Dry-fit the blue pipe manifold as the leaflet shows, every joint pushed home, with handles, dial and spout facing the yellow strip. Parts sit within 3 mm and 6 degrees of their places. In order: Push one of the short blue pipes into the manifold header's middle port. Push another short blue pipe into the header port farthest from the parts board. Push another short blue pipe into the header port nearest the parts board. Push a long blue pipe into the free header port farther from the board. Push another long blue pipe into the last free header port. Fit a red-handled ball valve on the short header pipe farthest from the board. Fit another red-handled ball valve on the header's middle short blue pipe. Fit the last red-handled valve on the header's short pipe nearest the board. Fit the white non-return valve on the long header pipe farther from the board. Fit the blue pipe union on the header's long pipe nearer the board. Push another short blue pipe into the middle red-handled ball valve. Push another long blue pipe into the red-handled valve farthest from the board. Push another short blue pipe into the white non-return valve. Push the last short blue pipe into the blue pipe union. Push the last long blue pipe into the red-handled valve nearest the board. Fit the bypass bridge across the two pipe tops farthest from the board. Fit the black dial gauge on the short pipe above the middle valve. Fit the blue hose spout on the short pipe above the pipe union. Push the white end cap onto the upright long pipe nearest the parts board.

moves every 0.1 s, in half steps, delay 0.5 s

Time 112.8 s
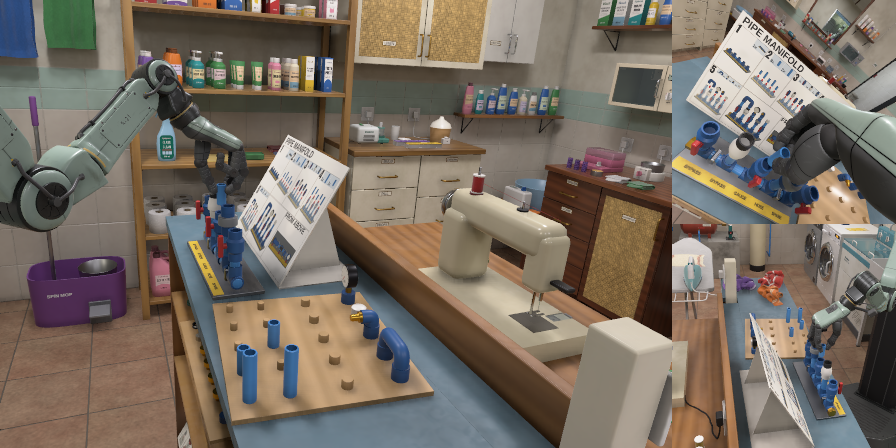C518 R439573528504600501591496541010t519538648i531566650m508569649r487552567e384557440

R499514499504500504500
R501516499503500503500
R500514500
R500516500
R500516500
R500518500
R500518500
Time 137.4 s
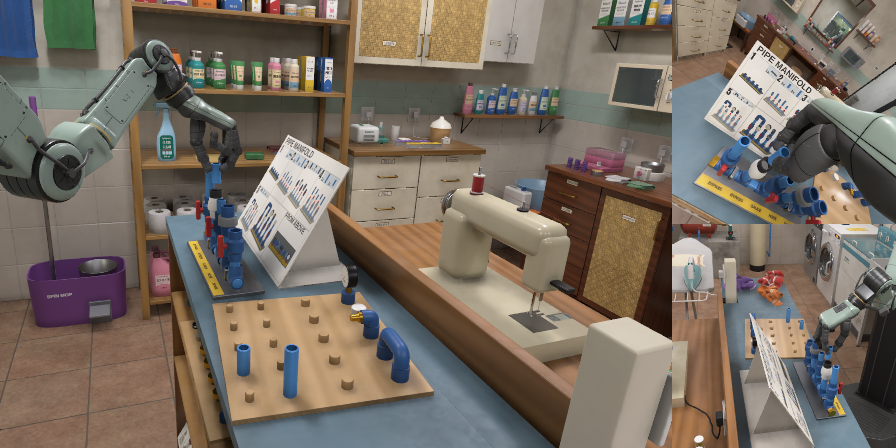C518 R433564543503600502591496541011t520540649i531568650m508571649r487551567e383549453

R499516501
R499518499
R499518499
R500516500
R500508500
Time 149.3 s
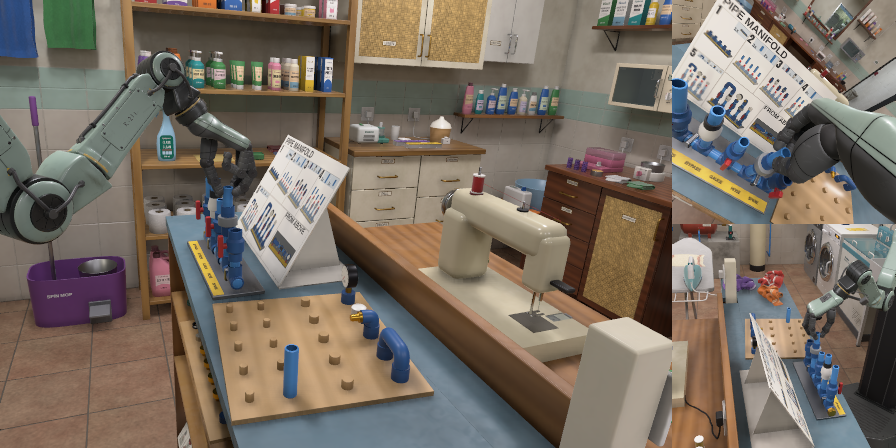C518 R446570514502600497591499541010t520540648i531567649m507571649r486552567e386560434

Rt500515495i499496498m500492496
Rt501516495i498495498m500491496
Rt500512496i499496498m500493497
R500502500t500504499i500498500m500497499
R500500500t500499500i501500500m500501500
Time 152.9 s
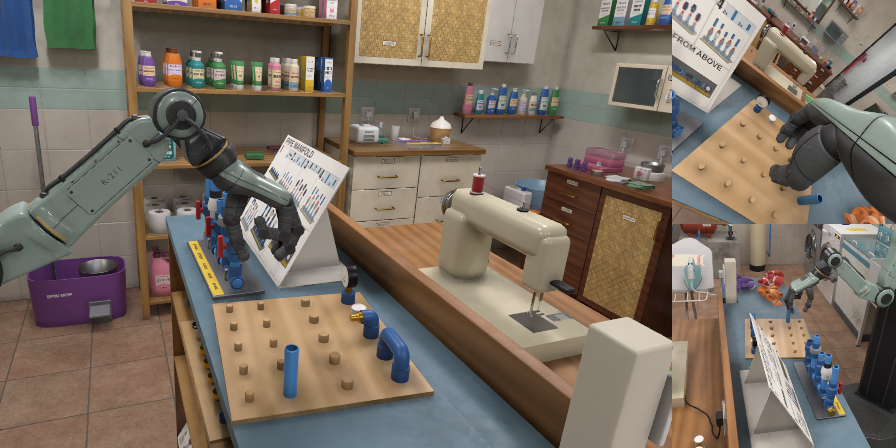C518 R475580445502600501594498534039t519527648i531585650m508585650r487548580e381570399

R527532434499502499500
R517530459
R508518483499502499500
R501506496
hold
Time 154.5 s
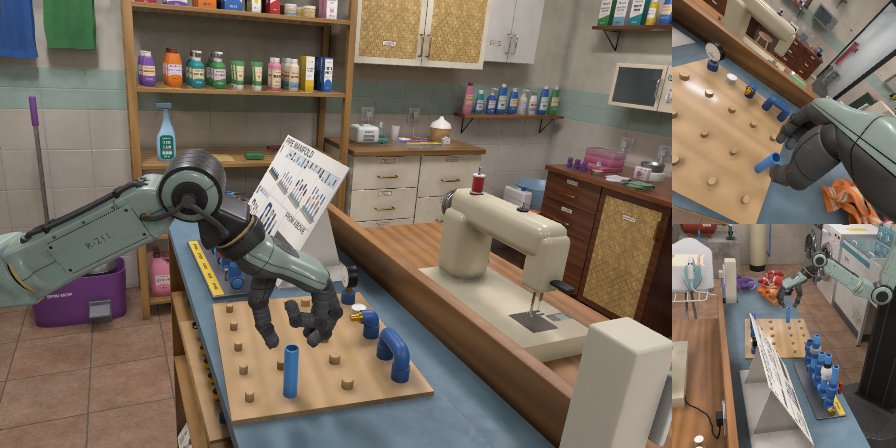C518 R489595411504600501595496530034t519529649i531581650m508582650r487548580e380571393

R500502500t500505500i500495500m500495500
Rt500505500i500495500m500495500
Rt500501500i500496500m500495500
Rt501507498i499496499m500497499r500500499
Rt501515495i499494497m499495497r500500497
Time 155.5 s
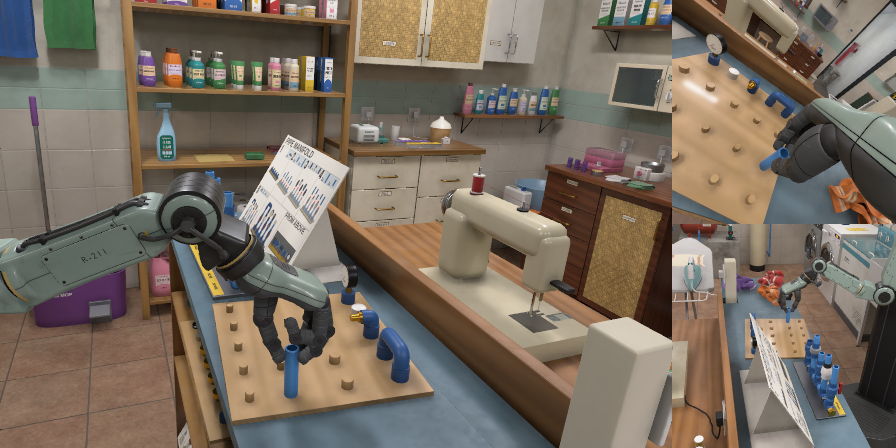C518 R489600411504600502595496530013t520538649i531569650m508571650r487548579e378571393

R493462513r500501497
R489460529
R479460554500498500500r500501497
R468460577500496500500
R463464589500496500500r499501498
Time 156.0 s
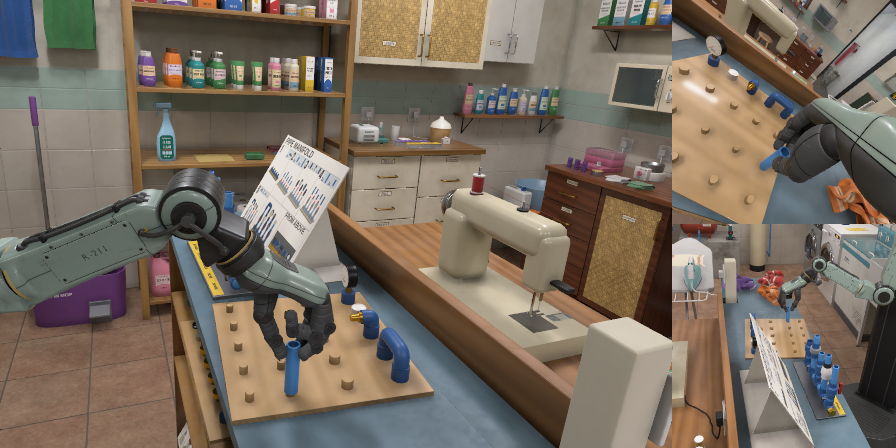C518 R489597411504600502595495530011t519540648i531569650m508571650r487548573e379571393

R461466590500496500500
R461468590501496501500r500502499
R463466592501496501500
R463466592501494501500
R463468592
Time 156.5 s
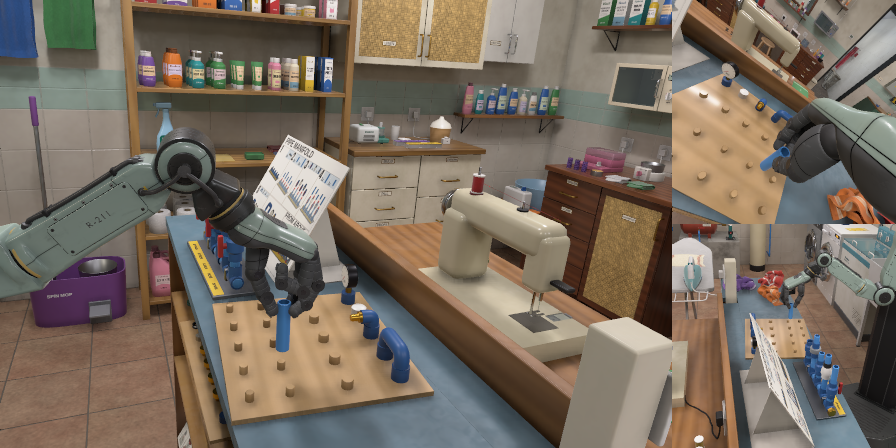C518 R483586427505600501595495531011t519540648i531569650m508571650r487550568e379571395

R464468590501496501500
R461468590500496500500
R461468590500496500500
R461468590501496501500
R464466590501496501500
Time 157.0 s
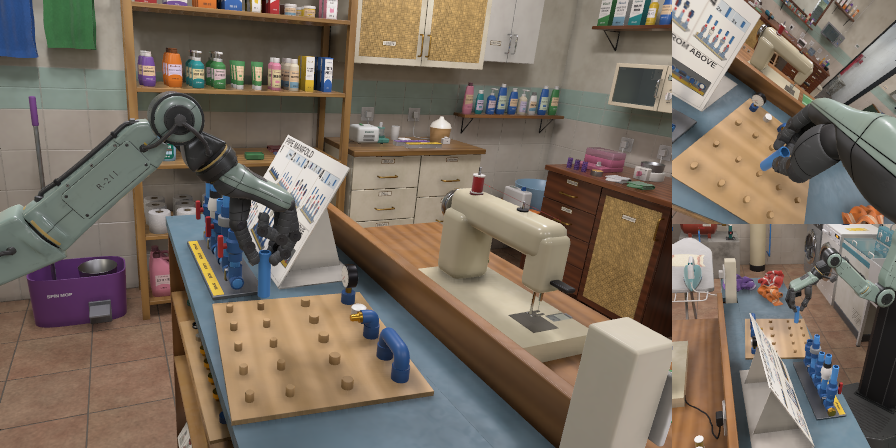C518 R472577453505600501594495535011t519540648i531569650m508571650r487552567e381570401

R464468590501496501500
R463470592501494501500
R463476586
R471490566500496500500
R481504543
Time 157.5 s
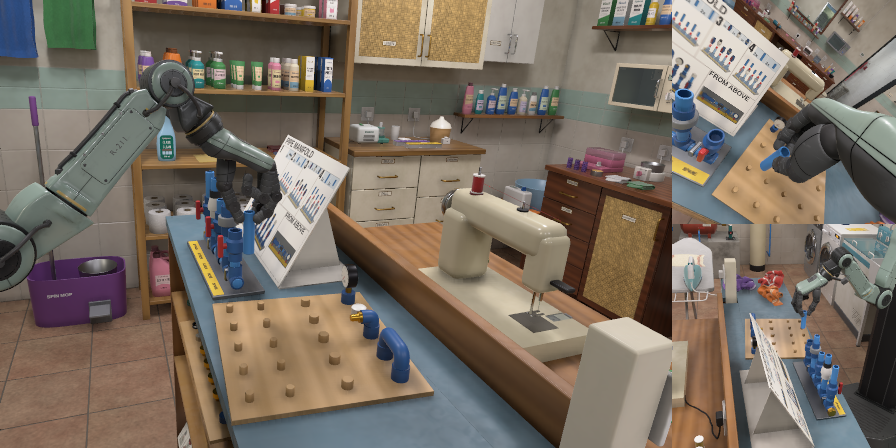C518 R462569475505600501593495538011t519540648i531569650m508571650r487552567e385568411

R492506520
hold
hold
R500500500
hold
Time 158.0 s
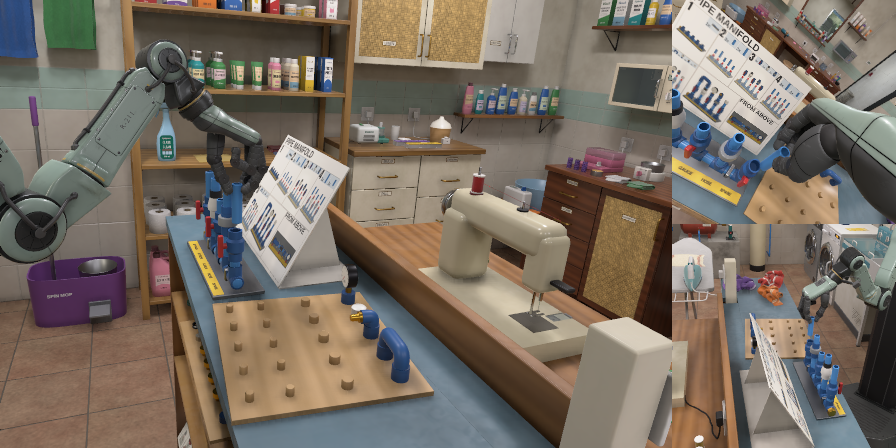C518 R453563497504600501591496541011t519540648i531569650m508571650r487552567e388563425

hold
hold
hold
R501508499503500503500
R499518499506500503500
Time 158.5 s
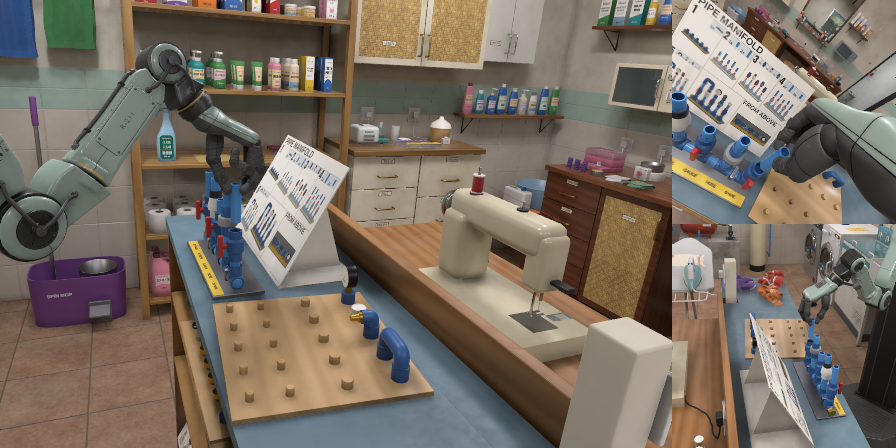C518 R452564499504600502591495541011t519540648i531569650m508571650r487552567e388563426

R499520499
R500516500
R500514500
R500516500
R500518500
R499518499
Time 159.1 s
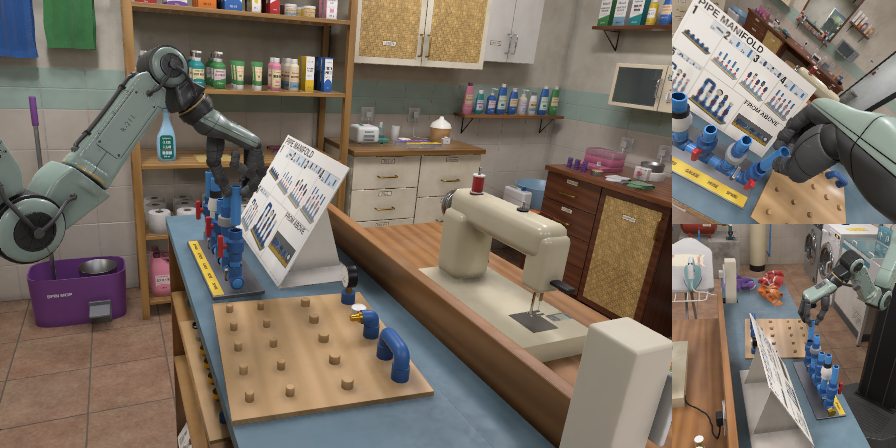C518 R452566499503600504591496541011t519540648i531569650m508571650r487552567e387564425

R499516499
R500514500t503518494i498490496
R500510500
hold
hold
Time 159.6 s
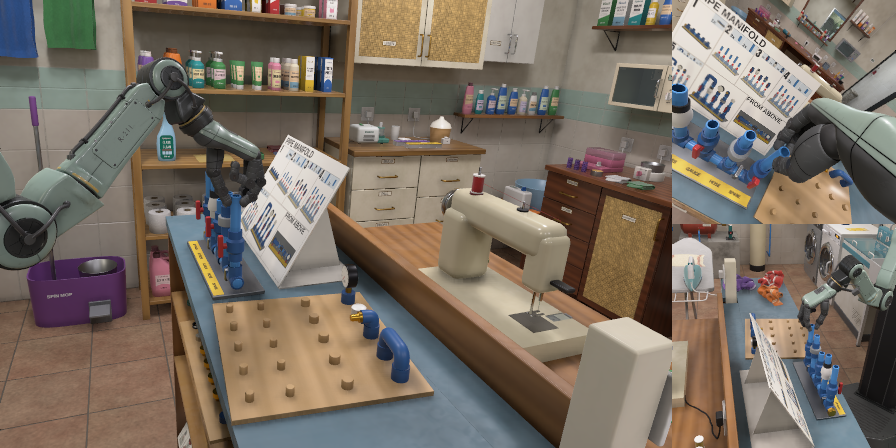C518 R452571499503600504591496541011t519540648i531569650m508571650r487552567e386565422

hold
R500502500t501509497i499495498m500496498
R500500500t500500501i500500501m500499500
R500500500t500499500i500501500m500501500
hold
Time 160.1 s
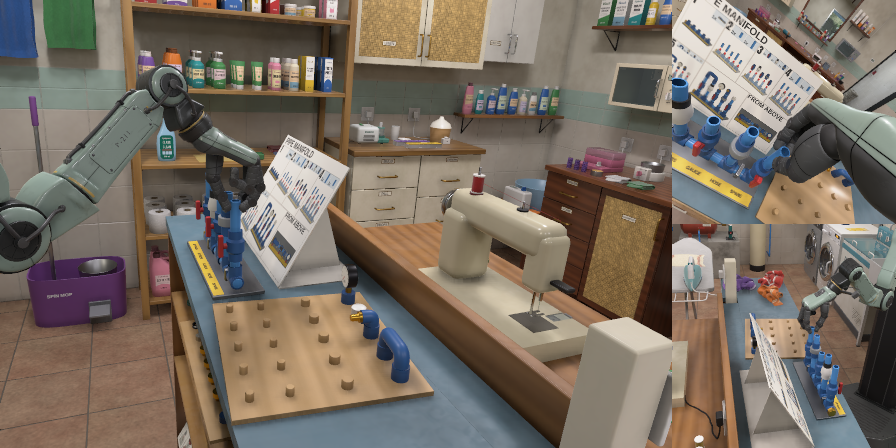C518 R452573499503600505591495541010t519540648i531568650m508571649r487552567e385565421

Rt500500499i500501499m500501500
Ri500501500m500501500
Rt500496500i500506500m500506500r500500501
Rt500491500i500512500m500510500r500498505
Rt500489500i499514500m500512500r500497508
Rt500489500i499512500m500511500r500497508
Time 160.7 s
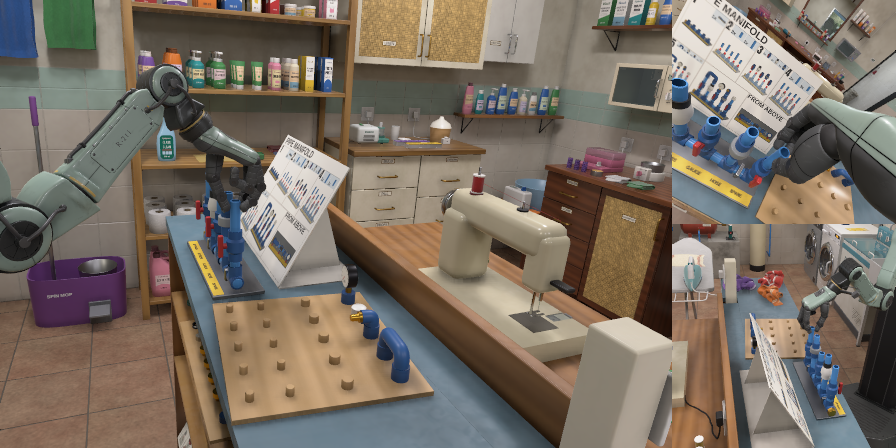C518 R452573499503600504591495541015t519537649i531570650m508572650r487552567e385565421

Rt500492500i500509500m500508500r500499506
Rt500496500i500505500m500505500r500500504
hold
R500498500
R500484500r500500501
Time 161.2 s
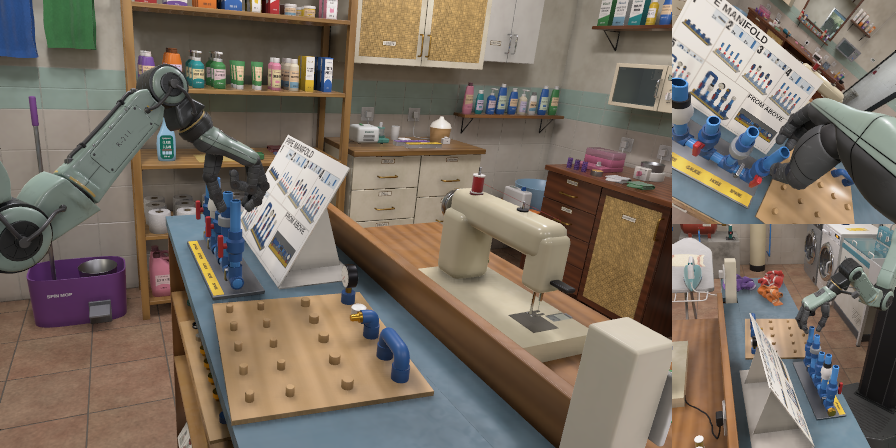C518 R452573499503600504591496541037t519528648i531583650m508584650r487549574e385565421

R503470497
R517472485
R536484471500502500500
R557502452499504501500
R572518439
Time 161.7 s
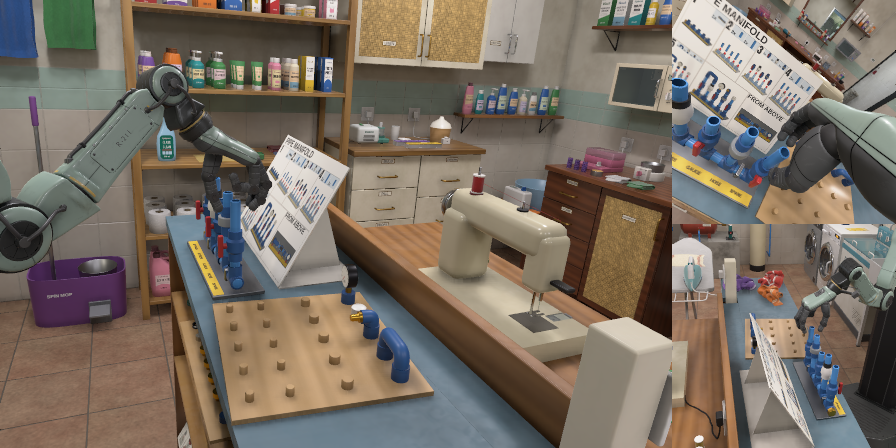C518 R452572499503600504591496541049t519522648i531590650m508590650r487549579e385565421

R577528433499504499500
R579530431
R577530433500504500500
R577530433500504500500
R579530434500504497500
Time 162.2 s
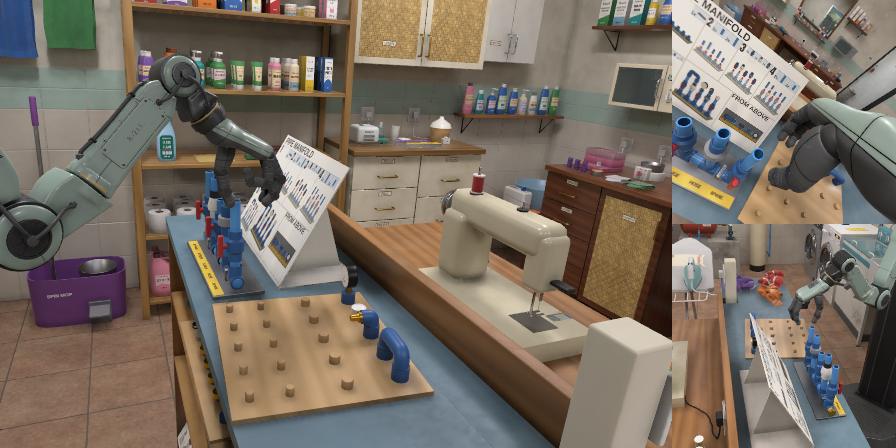C518 R462568491502600504592496540049t519522648i531590650m508590650r487548580e389564421

R579530434500504497500
R577530433499504499500
R577530433499504499500
R579530434500504497500
R579530434500506497500
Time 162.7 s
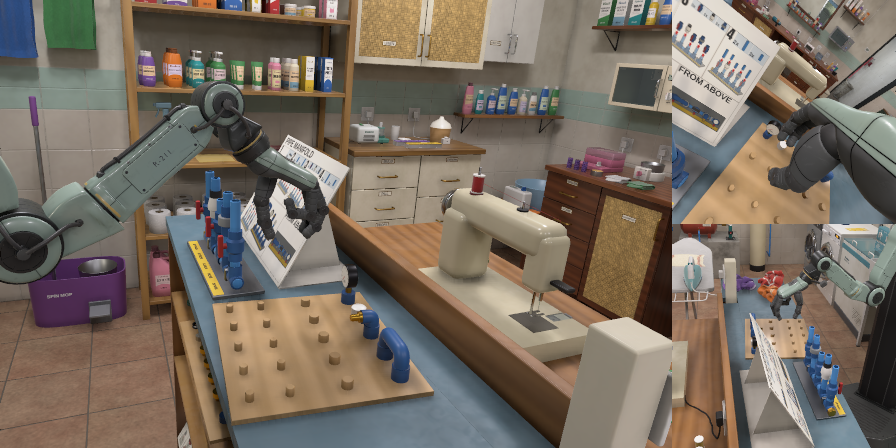C518 R486578470502600503593497537049t519522648i531590650m508590650r487548580e396565412

R577530433
R576530434497504497500
R576532434497504497500
R573534440500504497500
R557534455
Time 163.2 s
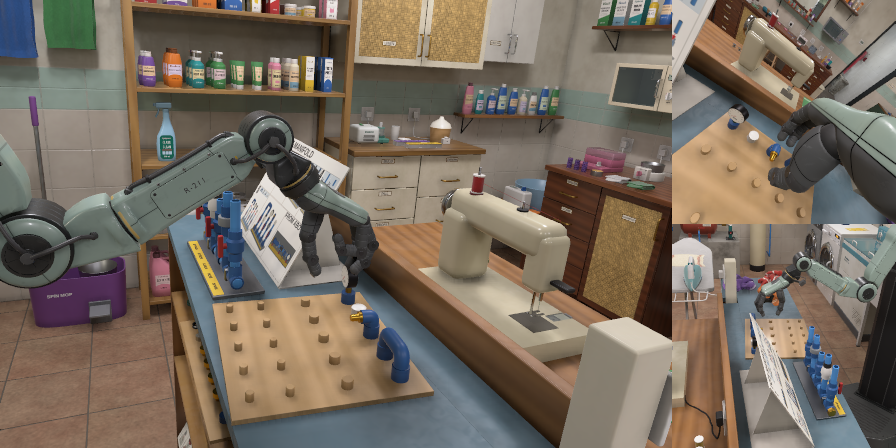C518 R506586453503600503594496534049t519522648i531590650m508590650r487548580e403563408

R536532471499502499500
R515520487
hold
hold
hold
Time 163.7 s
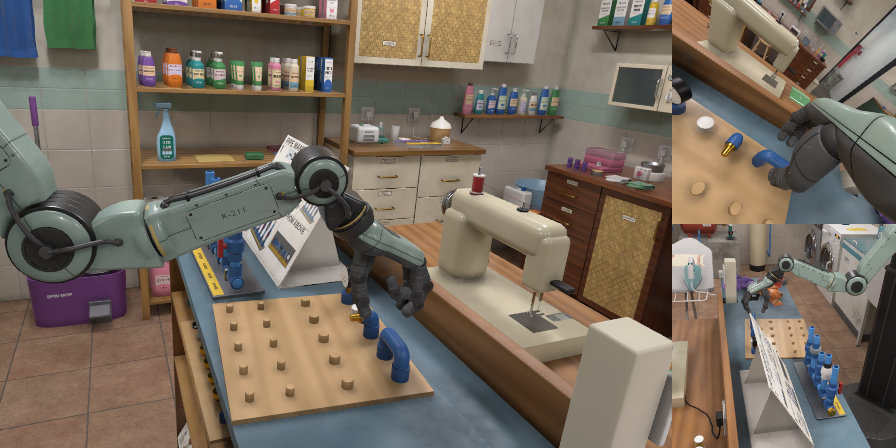C518 R527595435503600502595496530049t519522648i531590650m508590650r487548580e414558403

R500500500
hold
hold
hold
R500512500t500503500i500497500m500497500
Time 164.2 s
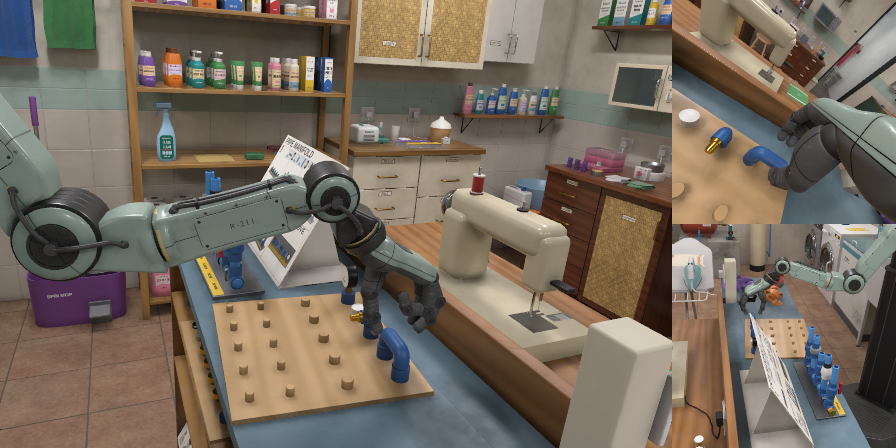C518 R530598433504600501595496530049t519522648i531590650m508590650r487548580e417557402

R500526500t500505500i500495500m500495500
R500532500
R500530500t500504500i500495500m500495500
R500524500t500503500i500495500m500495500
R500512500t500503500i500495500m500495500
R500504500t500504500i500495500m500495500
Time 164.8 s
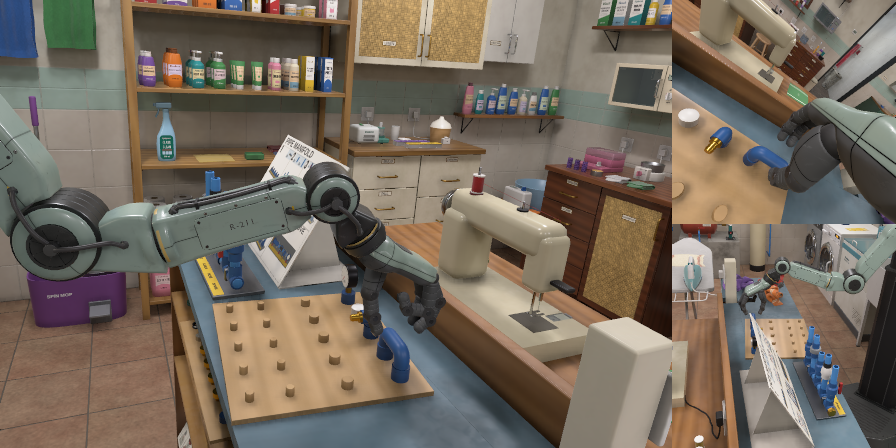C518 R530600433504600501595496530046t519524648i531588650m508589650r487548580e417557402

Rt500504500i500495500m500495500
Rt500504500i500495500m500495500
Rt500504500i500495500m500495500
Rt500504500i500495500m500495500
Rt500499500i500499500m500498500
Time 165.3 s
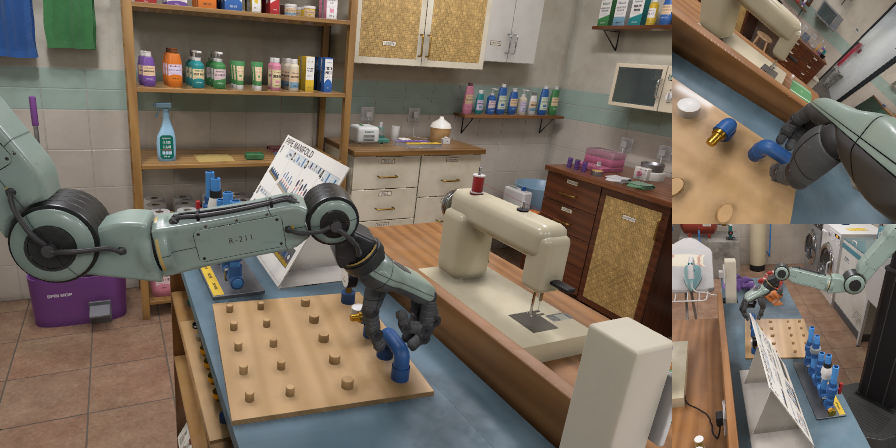C518 R530606433504600501595496530032t519529648i531580650m508581650r487548580e416557402

Rt501507499i499497499m500498499r500500499
Rt501515496i499495498m499495497r500500496
R500498500t502520494i499492497m499492496
R500484500r500500496
R499468501t502518495i499490497m500491497r500500497
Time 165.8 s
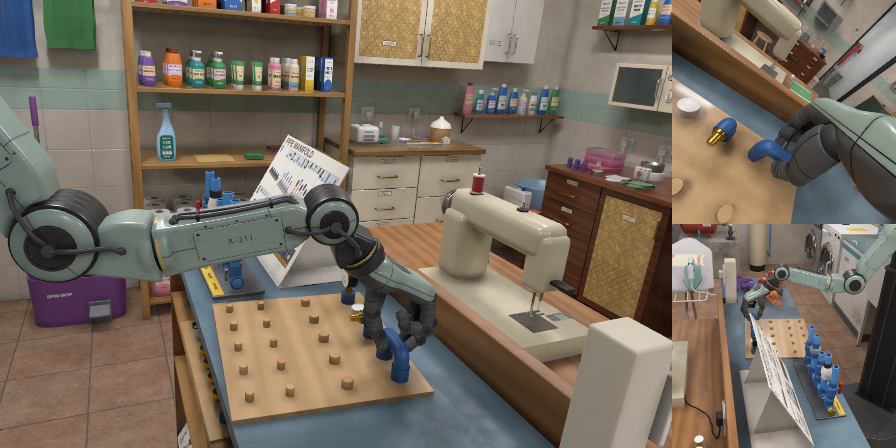C518 R530606433504600501595496530022t519533649i531574650m508574650r487548580e416557402

R497456503r500500497
R492450509r500500497
R478440526r500501497
R460436545500498500500
R446444562r500501497
